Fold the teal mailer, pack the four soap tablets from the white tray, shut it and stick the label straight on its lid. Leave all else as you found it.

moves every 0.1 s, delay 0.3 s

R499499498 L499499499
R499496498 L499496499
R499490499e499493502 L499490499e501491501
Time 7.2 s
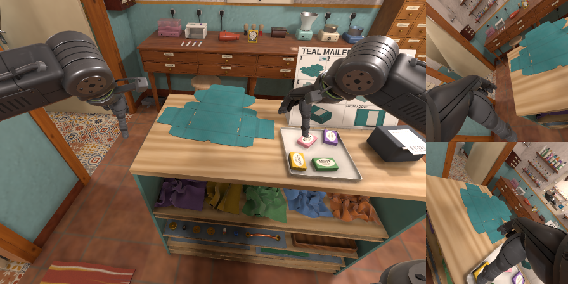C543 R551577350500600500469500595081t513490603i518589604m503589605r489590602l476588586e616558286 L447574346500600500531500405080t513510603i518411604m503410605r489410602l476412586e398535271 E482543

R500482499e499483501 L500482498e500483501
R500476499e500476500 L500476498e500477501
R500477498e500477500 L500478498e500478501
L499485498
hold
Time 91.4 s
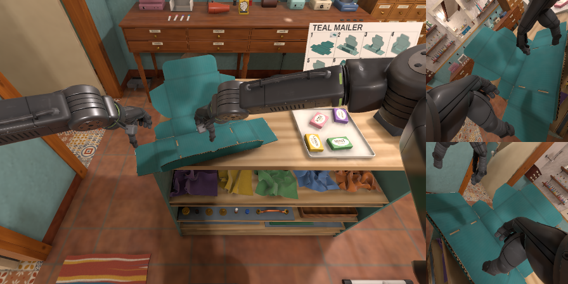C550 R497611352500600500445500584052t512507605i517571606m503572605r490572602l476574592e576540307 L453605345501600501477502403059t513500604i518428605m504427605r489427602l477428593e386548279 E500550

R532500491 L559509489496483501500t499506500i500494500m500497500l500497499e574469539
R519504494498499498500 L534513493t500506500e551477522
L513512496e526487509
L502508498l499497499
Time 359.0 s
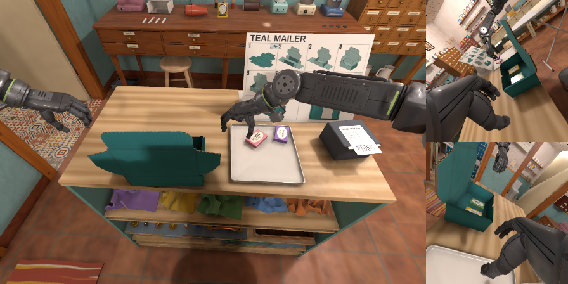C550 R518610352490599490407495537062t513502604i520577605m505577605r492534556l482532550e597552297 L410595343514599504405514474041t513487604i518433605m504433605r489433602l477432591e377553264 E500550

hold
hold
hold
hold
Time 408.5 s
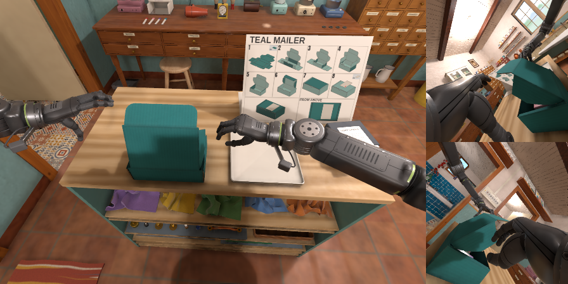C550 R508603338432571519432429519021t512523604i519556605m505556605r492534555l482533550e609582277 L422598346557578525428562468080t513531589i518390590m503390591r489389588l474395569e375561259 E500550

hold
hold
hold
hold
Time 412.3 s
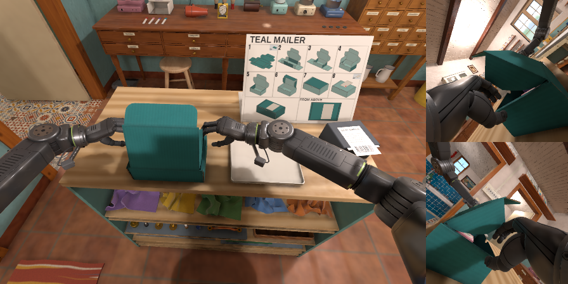C550 R498614348432571518432429518035t513516604i520563605m505563605r492534555l482533550e595592285 L437617350564573524432568473025t513478603i517441605m503439605r490436602l477434592e387589263 E500550

hold
R501500499
hold
hold
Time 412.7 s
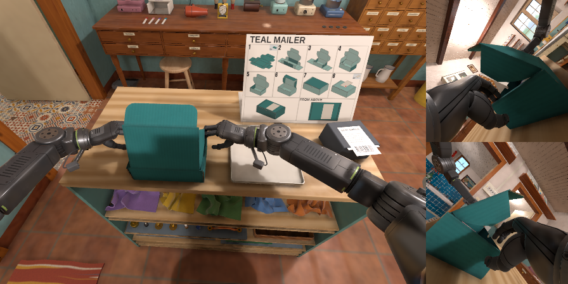C550 R498619349432571519432429519035t513516604i520563605m505563605r492534555l482533550e592595284 L437621351564573524432568473034t513484604i518437605m503437605r490436602l477434592e389591264 E500550

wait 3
R501499500
hold
hold
Lm500501501
hold
hold
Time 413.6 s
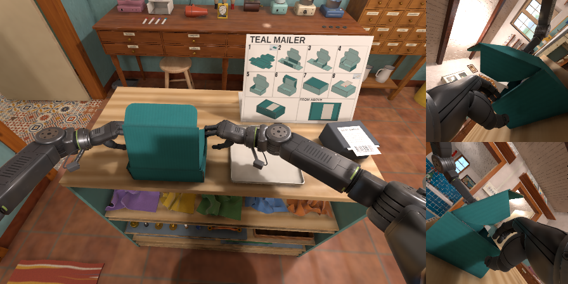C550 R498619349432571519432429519035t513516604i520563605m505563605r492534555l482533550e592595284 L437621351563573524432568473035t513484604i518437605m503437605r490436602l477434592e389591265 E500550

R519493498t500503500i500499500m500499500 L486494500
R534487497502499500500t501513498i499494500m500494499r500500499l500501499 L474489500
R534481493511497499500t500504500i499499500m500499500r500499500l500501500 L472485499
R521478490522494497500t499497501i500501501m500501501r500500501l500500501 L481484496m500500499
R507478487530492496500r500500501 L490485494501500500500
R499478487535491495500 L495486493
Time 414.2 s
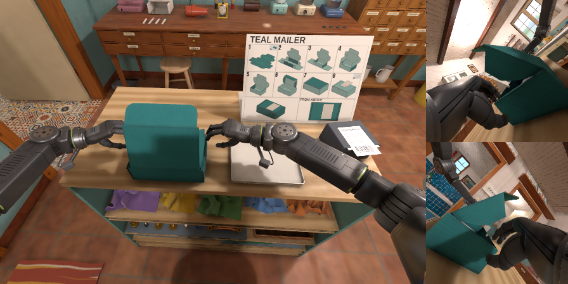C550 R503617349432571519432429518024t513523603i520560605m505559604r492534555l482533549e595594282 L433620351564573524432568473034t513484604i518437605m503437606r490436602l477434592e389591264 E500550

R496478487536490495500 L496486493
R496478487537490495500 L497486493
R496477487537490495500 L497485493
R496478486537491495500e503501496 L497485492
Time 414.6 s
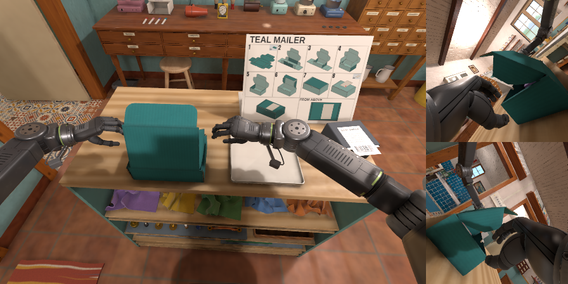C550 R506611346433565534428431491032t512517605i520562606m505562605r492534556l482533550e599594279 L429615350563573524432568473034t513484604i518437605m503437605r490436602l477434592e387588263 E500550

R496479481538494495500e507501491 L499484489
R497481476538496496500e510503485 L500482485
R497481472539498497500e510506480 L502480483e492496483
R495482471538499499500e508509480 L503479482e494499483
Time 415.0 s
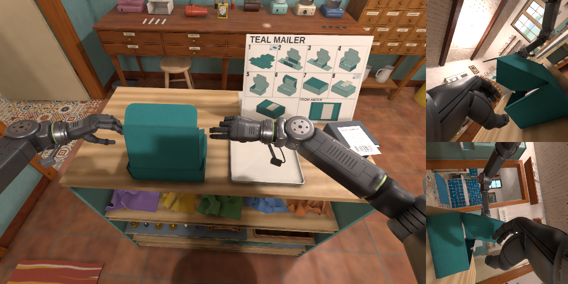C550 R505604343432553551427445459032t512517605i520562606m505562606r492534556l482533550e600595277 L428611348563573525432568473034t513484604i518437605m503437605r490436602l477434592e384586261 E500550

R486486476530500499500e500509489 L507483485
R475491484521500500500e491508501 L511489489
R469495492 L515494493
R468498498504499500500 L517497496
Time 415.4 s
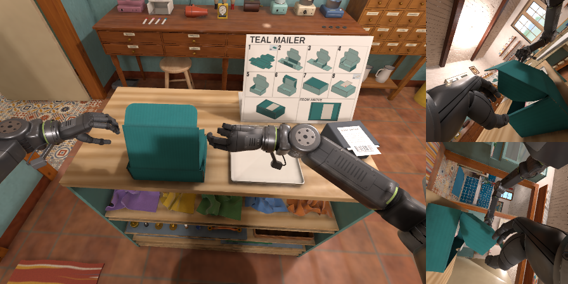C550 R503597336432531567427469440032t512517605i520562606m505562606r492534556l482533550e603596272 L428606344563573525432568473034t513484604i518437605m503437605r490436602l477434592e382584256 E500550

R474500501499500500500 L517498497
R480500503496500500500 L517499498
R487501503495500500500 L515499498
R491500503495500500500 L512499498
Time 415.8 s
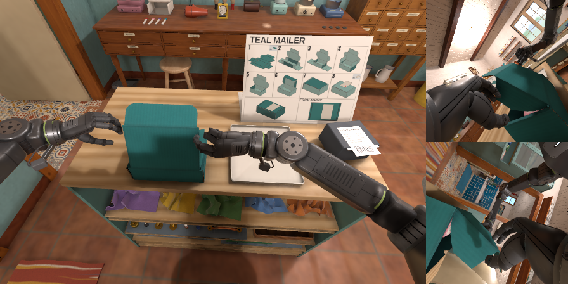C550 R495596334432522570427477436032t512517605i520562606m505562606r492534556l482533550e600598273 L432604342563573525432568473034t513484604i518437605m503437605r490436602l477434592e381584254 E500550

R495500503495500501500 L508499498
R498501503495500501500 L505500499
R500502506492500501500 L503502501
R501504509488500501500 L502504504
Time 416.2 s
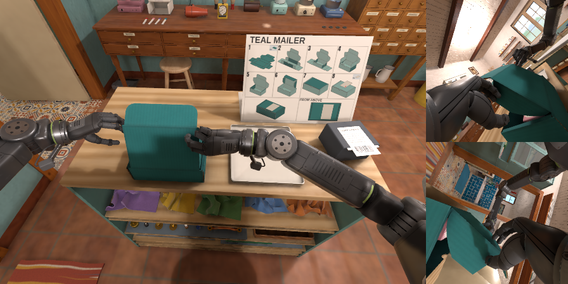C550 R490596335432525569427474437032t512517605i520562606m505562606r492534556l482533550e596598277 L436604341563573525432568473034t513484604i517438605m503437605r490436602l477434592e381585254 E500550

R501506513483500501500 L502507508i500498501
R501508515480500501500t501500500 L502510511
R501510517477500501500t501500499e492494514 L501513512
R501511516477500501500 L501515512i501498500
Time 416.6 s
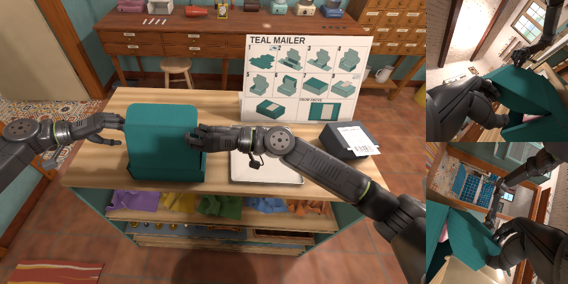C550 R490597337432530567427469440033t512517605i520562606m505562606r492534556l482533550e595598279 L437604342564573525432568473034t513484604i517438605m503437605r490436602l477434592e382586255 E500550

R501508512482500500500 L501512509
hold
Rt501501500m500500499
R501500500
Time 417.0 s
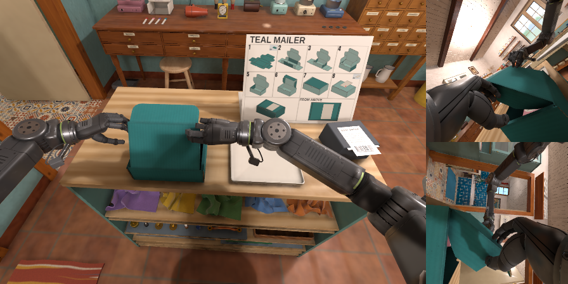C550 R490601342431545557427454449033t512516604i520562606m505562606r492534556l482533550e593596282 L437608346564573524432568474034t513484604i518437606m503437605r490436602l477434592e385588258 E500550

L501499499
Ri500500499m500499500
hold
Rm500498500
R501502503496500501500t501507500i500495500m500497500r500500499l500500499 L500501500i499500500
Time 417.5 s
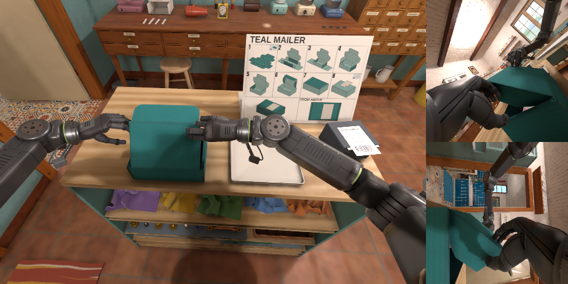C550 R490601343432549554427451452034t513516604i520562605m505563605r492534556l482533550e592595284 L437610347564573525432568474035t513484604i518436605m503437605r490436602l477434592e386590259 E500550

R501507508488500501500r500500498l500500498 L497503503501499500500
R501513514479500501500t500506499m500496499 L486505504
R502519517472500501500t500506499i499495499m500495499r500500498l500500498 L471504504
R502523517468500501500l500501498 L463492501498498503500e492485500
R502525516467500501500r500500498 L464471498496494509500
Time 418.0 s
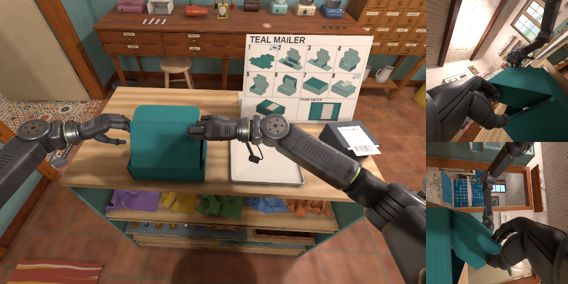C550 R490603344431551551428447455029t513520604i520560605m505562605r492534554l482533549e592596284 L437610348564573525432568474034t513484604i517437605m503437605r490436602l477434592e386590260 E500550

R502521512472500501500r500500498l501501498 L474463495495492512500
Rt500503500r500500498 L485469495496494510500
R502504501494500500500t500501500i500498500m500498500r500501498l500500499 L496475496496494508500
R501495497506501500500t500499500m500499500r500501499e505497500 L505474498495492508500
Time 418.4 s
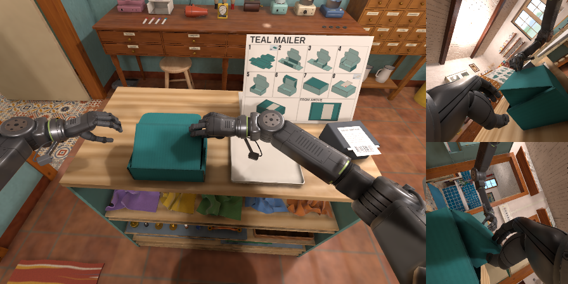C550 R490610349430564532429435474026t513521604i520559605m505561605r492534552l482534547e587596287 L427608348560576526430565470034t513484604i517437605m503437605r490436602l477434592e384587259 E500550

R501489494514500499500i500499500r500501500l500500501e509497497 L511467499494488511500
R500485491519500499500r500500501e510498496 L514461498493485513500
R501483490521500499500t499500500r500500502l501499502e510500494 L519460498492483513500
R500484489522500499500i500499500e510501493 L524462498492481512500
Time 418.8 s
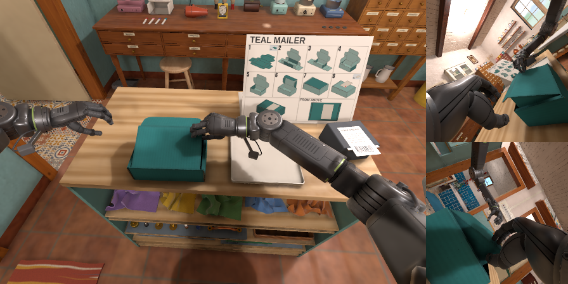C550 R490612349430566527429433479026t513520604i520559605m505560605r492534550l482534546e585596288 L424599347549583526427556461034t513484604i517437605m503437605r490436602l477434592e379578256 E500550

R501484488522500500500t499499500m500501500r500500502e510501492 L530466498491479510500
R501485487521500500500l500500501e510501492 L534468498492478509500
R502485487521500500500i500499500e509502491 L537472498493477508500
R503487487520500499500 L539479497494476506500
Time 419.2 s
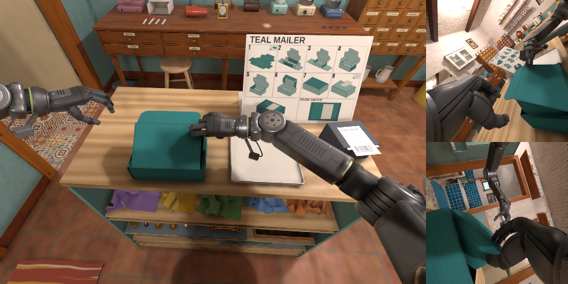C550 R490607348431560539428439467027t513520604i520559605m505560605r492534552l482533547e588595287 L428589347535590525427543446034t513484604i517437605m503437605r490436602l477434592e375568255 E500550

R503488486519500499500t500501500m500499500 L541485498495476504500
R504489486518500499500r500500501 L541490498496476503500
R509491488516500500500l500500501 L543492499497477502500
R517493491511499500500 L546496499498478502500
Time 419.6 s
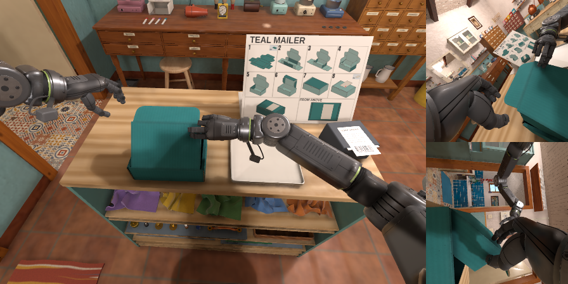C550 R491602344431550553427449453029t512519604i520559606m505561605r492534553l482533548e592595284 L440581347518596523440529425034t513484604i517437605m503437605r490436602l477434592e376564259 E500550

R526496494t500499500i500503500m500501500 L549498499499478501500e529508547
R532498495503500500500t500497500m500502500r500500501l500500501 L550500499499479500500e532499548
R530501498496501499500 L546501499500482500500e530493543
R523504503485503498500 L536503499500487500500e524491533
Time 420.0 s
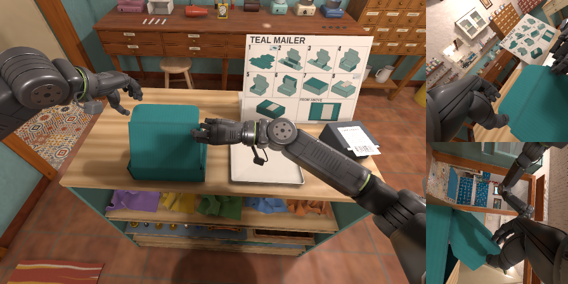C550 R494600341432541560427458446027t512519604i520558605m505560605r492534554l482533549e595596280 L453579346510597522459525412034t513484604i517437605m503437605r490436602l477434592e382567270 E500550

R516507508475505497500 L527505498501492500500e520492524
R511510511468506496500 L520506499501494500500e516495518
R509511513465507495500 L518506499500496500500e512492515
R509511513464507495500 L518507499500496500500e513490515
